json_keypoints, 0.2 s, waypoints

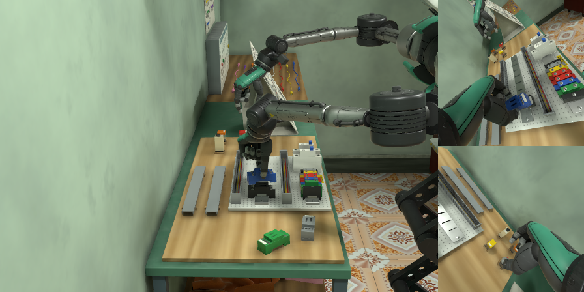R 588 -322 151, 0 1 -100, 94 35 0, 23, tips 15 20 124, 15 73 125, 6 43 75, -10 40 66, -22 39 60. L 543 51 106, -1 1 -100, -23 97 1, 12, tips 15 -27 124, 15 -65 125, 7 -44 65, -10 -41 58, -21 -40 53. Base. Camera 528 1253 664, 9 -92 -38, -100 -8 -5
{"right": {"points": [587.7, -322.5, 270.7, 567.9, -329.2, 150.6, 608.2, -314.3, 150.8], "thumb": [15.2, 20.2, 123.9], "index": [15.0, 72.9, 125.0], "middle": [6.3, 43.5, 74.6], "ring": [-10.0, 40.2, 66.4], "little": [-21.5, 39.0, 60.0]}, "left": {"points": [544.4, 49.3, 226.2, 539.6, 66.2, 106.4, 546.9, 34.8, 106.0], "thumb": [15.3, -27.0, 124.1], "index": [14.9, -65.0, 125.3], "middle": [6.8, -43.7, 64.9], "ring": [-9.5, -40.7, 57.7], "little": [-21.3, -40.1, 52.9]}, "base": [0.0, 0.0, 0.000]}

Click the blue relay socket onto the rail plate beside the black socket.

{"right": {"points": [587.8, -322.5, 270.8, 567.8, -329.3, 150.7, 608.5, -314.2, 151.0], "thumb": [14.9, 20.0, 123.9], "index": [14.8, 73.1, 125.0], "middle": [6.3, 43.5, 74.7], "ring": [-9.3, 40.3, 66.0], "little": [-21.3, 39.0, 60.2]}, "left": {"points": [545.0, -6.3, 218.7, 543.4, 5.1, 98.9, 544.7, -14.9, 98.6], "thumb": [18.1, -48.1, 117.1], "index": [19.1, -42.5, 117.4], "middle": [6.9, -44.7, 62.9], "ring": [-9.6, -40.9, 57.4], "little": [-21.3, -41.1, 50.9]}, "base": [0.0, 0.1, 0.000]}
